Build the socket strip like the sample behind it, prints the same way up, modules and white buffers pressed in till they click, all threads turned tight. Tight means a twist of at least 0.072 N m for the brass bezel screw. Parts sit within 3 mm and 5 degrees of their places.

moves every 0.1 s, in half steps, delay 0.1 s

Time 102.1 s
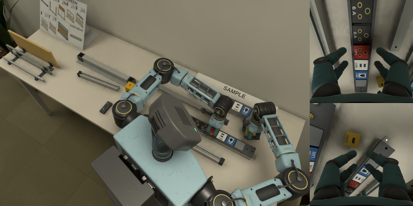C557 R604774382500600501502501400020t519482631i519518631m481518631r481482631e606714305 L564777390501600500553500585067t519541631i519459631m481459631r481541631e499710429

L432486458e476486514
L401494438e466488520
L381496425
L376498422
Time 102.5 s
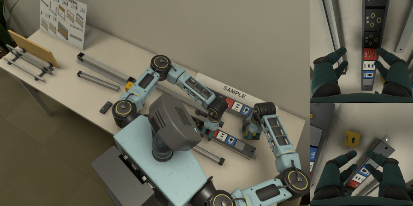C557 R604774381499600501503501400020t519482631i519518631m481518631r481482631e606714305 L555774384501600500553499585066t519541631i519459631m481459631r481541631e495707431

L387498428
L414498445
L439500462
L466500479
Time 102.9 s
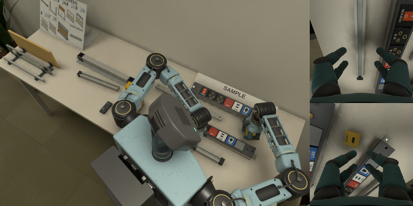C557 R604774381499600501503501400020t519482631i519518631m481518631r481482631e606714305 L537774373501600500553499585066t519541631i519459631m481459631r481541631e491707433

hold
hold
L497500498
hold
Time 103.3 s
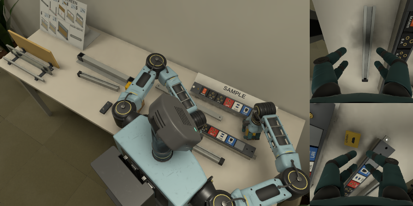C557 R604774381499600501503501400020t519482631i519518631m481518631r481482631e606714305 L533774370501600500553500585066t519541631i519459631m481459631r481541631e491707433

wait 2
B500501501
B497505508
B491512520
B483521535
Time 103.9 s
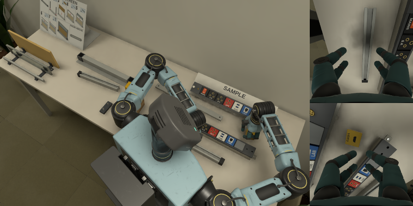C557 R602774383499600501504501400020t519482631i519518631m481518631r481482631e606714306 L531774371500600500552500585066t519541631i519459631m481459631r481541631e489707434

R490494501499500497500 B476529549
B470536561
B467540570
B464543575
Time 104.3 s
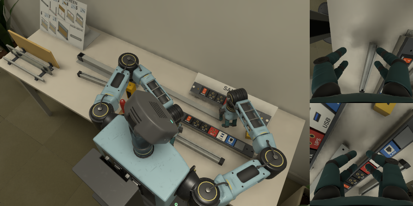C557 R574774401500600500519500402020t519482631i519518631m481518631r481482631e592714323 L506774379500600500539500592066t519541631i519459631m481459631r481541631e460707434

B463544576
B464543574
B466540570
B470536562
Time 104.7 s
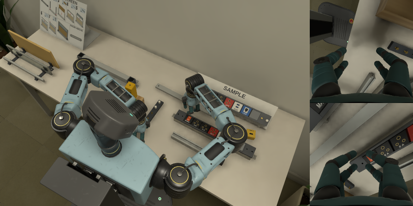C557 R530774420500600500540500408020t519482631i519518631m481518631r481482631e565714347 L468774383501600500518500598066t519541631i519459631m481459631r481541631e412707428

B476530551
B483522538
B489513524
hold
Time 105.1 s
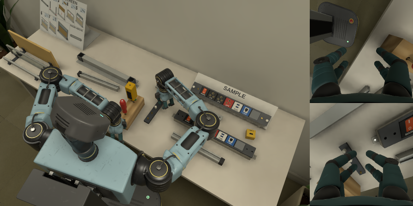C557 R502773426500600500551500414020t519482631i519518631m481518631r481482631e542714361 L445774382501600500505500600066t519541631i519459631m481459631r481541631e379707417

hold
hold
hold
hold
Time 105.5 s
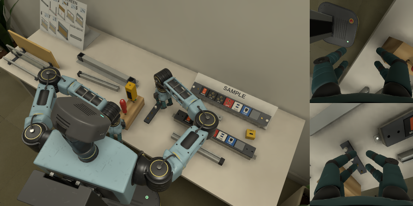C557 R500774427500600500552500415020t519482631i519518631m481518631r481482631e540714362 L444774382500600500504500600066t519541631i519459631m481459631r481541631e376707415

hold
hold
hold
R487500495500510500500
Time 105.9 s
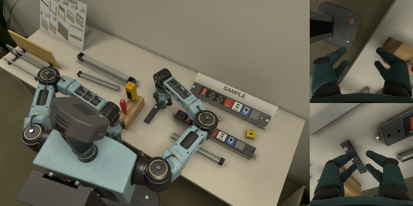C557 R500774427500600500552500415020t519482631i519518631m481518631r481482631e540714362 L443774382501600500503500600066t519541631i519459631m481459631r481541631e376707415

R471500491500524500500
R440500485500550500500
R418502479500570500500
R405504477498578499500
